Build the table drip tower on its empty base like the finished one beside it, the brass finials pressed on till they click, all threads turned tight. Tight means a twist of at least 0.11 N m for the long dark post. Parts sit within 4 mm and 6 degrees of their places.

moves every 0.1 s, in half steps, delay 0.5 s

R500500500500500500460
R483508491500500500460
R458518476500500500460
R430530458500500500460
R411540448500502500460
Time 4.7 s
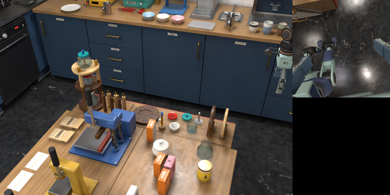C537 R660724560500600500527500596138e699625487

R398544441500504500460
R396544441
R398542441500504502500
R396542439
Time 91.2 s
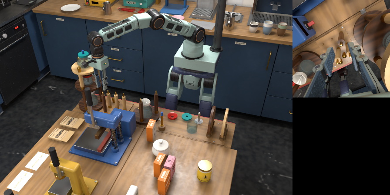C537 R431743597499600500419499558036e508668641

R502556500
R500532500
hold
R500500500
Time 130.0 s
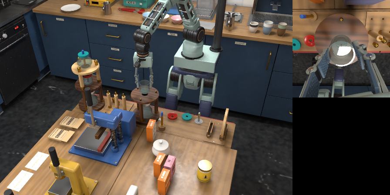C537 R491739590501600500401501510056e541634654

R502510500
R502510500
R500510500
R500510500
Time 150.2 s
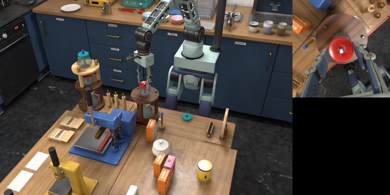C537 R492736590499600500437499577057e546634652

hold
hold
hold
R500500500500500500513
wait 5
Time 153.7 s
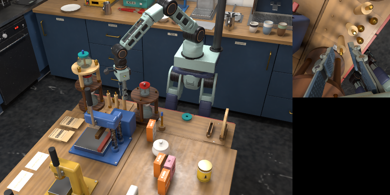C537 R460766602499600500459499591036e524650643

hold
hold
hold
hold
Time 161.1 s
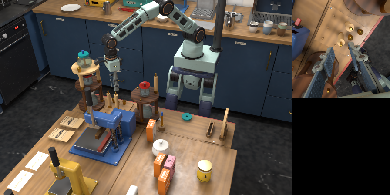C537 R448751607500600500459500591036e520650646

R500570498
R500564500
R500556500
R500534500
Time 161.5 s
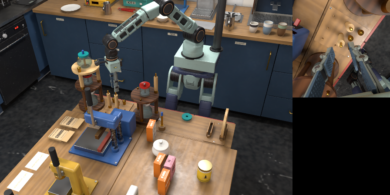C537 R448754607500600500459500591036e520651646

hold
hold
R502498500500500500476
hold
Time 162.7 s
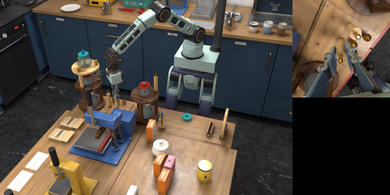C537 R448772606500600500459500591020e515658642

R507422493500496500500
R515400485500494500500
R528390471500490500500
R541392460500486500500
R556402449502484500500
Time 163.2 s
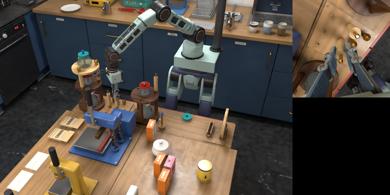C537 R448769606500600500459500591020e516657643

R565412442502484498500
R575426437500484498500
R580438434500484500500
R588456432500486500500
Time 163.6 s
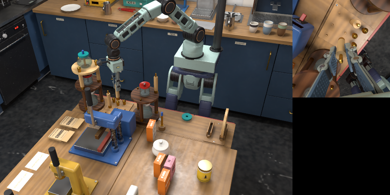C537 R454745601499600500452500588020e525647646

R590476432500488498500
R570500449500492498500
R547516468
R523514486
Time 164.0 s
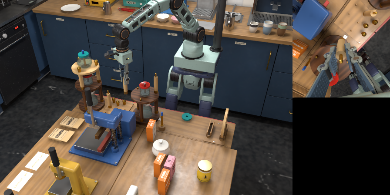C537 R467730589499600500443500582020e532643646

R506506495500498500500
R500500500
hold
hold
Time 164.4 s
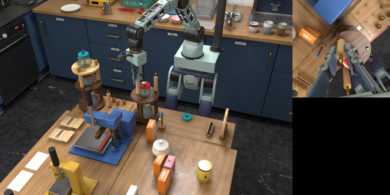C537 R484726576500600500437499578020e539641643

R500504502498500500500
R500508502496500498500
R500508500
R498510500
R500512500
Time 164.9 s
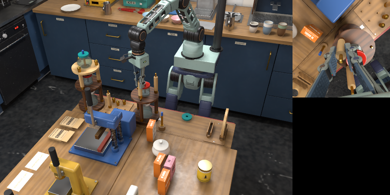C537 R486727575500600500437500577020e540641642

R500510500
R500510500
R500510500
R500510500
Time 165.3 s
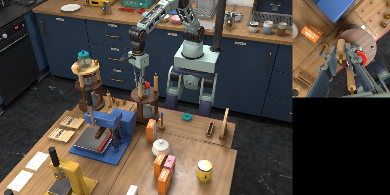C537 R486729575500600498436501577020e540641643

R500508500
hold
hold
R500502500500500500513
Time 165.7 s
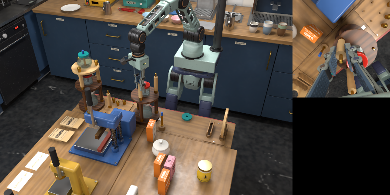C537 R486731575500600499437501577020e540641642

R500500500
hold
hold
hold
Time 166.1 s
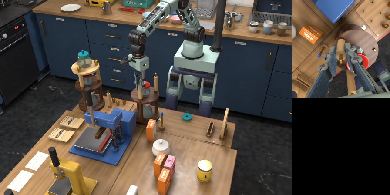C537 R486732575500600499437501577020e540641642

hold
R500470500
R500438500
R500420500
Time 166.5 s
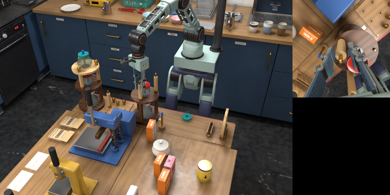C537 R486733575500600499436501577033e540641642

R498424502
R481442514500504500500
R459470530498510502503
R430508551496522504500
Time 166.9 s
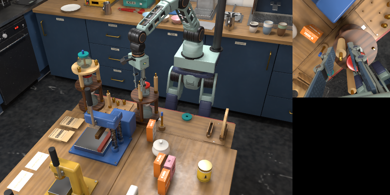C537 R486728575500600498437501577033e540641642

R411538564497534506500
R402560569497546508500
R404568567497552510500
R406574567497552512500
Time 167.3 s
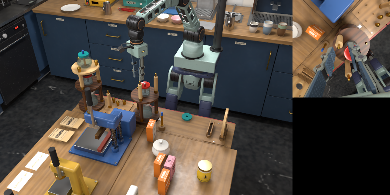C537 R483714577500600498438501579033e541639645

R408576565499552512500
R410582565499548512500
R417582556501540510500
R436574544501528508500
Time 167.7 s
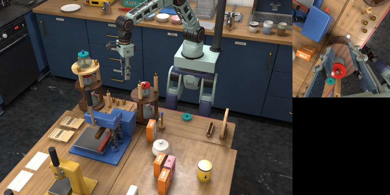C537 R462725593493600496468501595036e535640648

R458560528501516506500
R481534514500508504500
hold
R500500498
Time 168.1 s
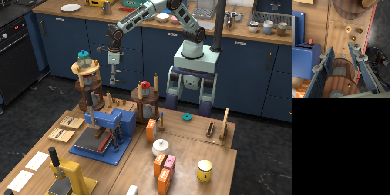C537 R445740606485599499499500600036e530643647

hold
R500504500
R500526500
R502552500
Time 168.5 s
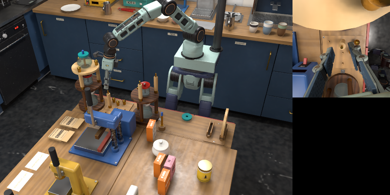C537 R437750611482598502510500599036e523649644

R500568500
R500568500
R500564500
R500558500
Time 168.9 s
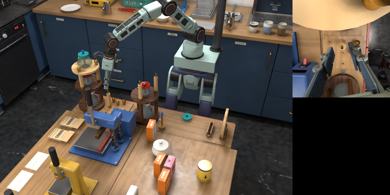C537 R437751611482598502510500599036e523649644

R500532500
hold
hold
R500500500500500500476
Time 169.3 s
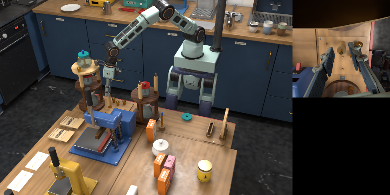C537 R437765611482598502510500599036e520654641

hold
hold
hold
hold
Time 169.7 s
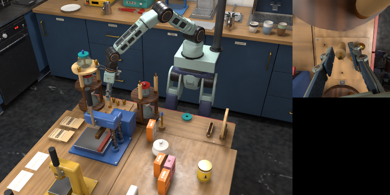C537 R437771611482598502510500600036e518657640

hold
hold
R500498500500500500490
hold
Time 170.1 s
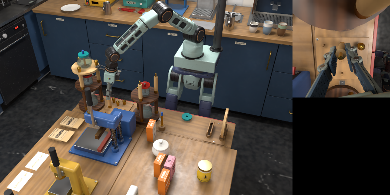C537 R437771611482598502510500600021e518657640

hold
hold
hold
hold
R500480500
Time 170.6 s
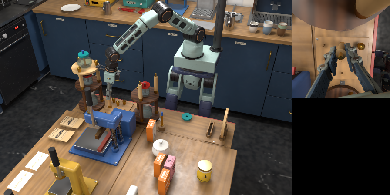C537 R437771611482598502510500599020e518657640

R504456498
R522422496
R545400492
R569390490
R585396486
R595404483
R603412483
